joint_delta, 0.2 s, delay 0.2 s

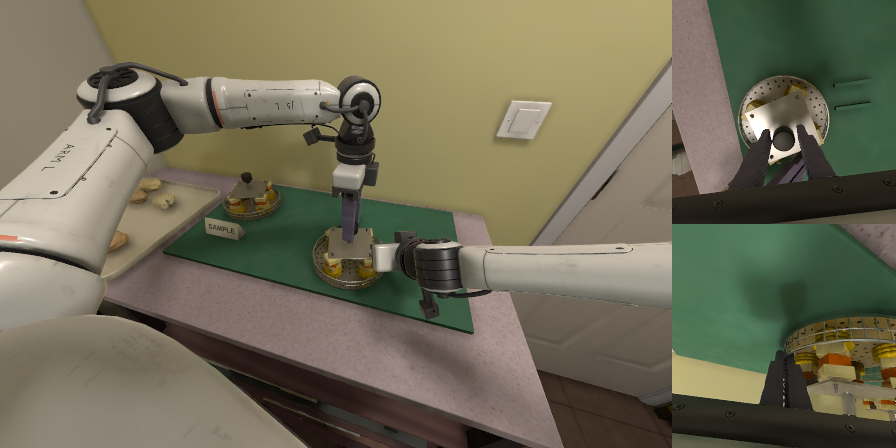R joints 105 1 -121 95 -138 41 -87, 546 147 29, 61 45 -65, -60 80 0, 3. L joints 111 42 -104 93 -75 89 155, 492 220 103, 0 0 -100, 96 27 0, 40. Torso joints 366. Base. Head 32 39. Camera 143 45 432, 66 41 -63, 52 -85 0

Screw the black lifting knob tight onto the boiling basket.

R501505500503499493497497 L515496480498510490597500 B500500500
